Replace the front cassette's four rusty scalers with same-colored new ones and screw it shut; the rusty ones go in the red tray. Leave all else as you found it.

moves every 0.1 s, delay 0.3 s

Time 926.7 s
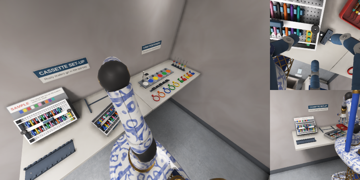C545 R470644374500600500582500557066t500459647i535521647m464521647e486544304

done
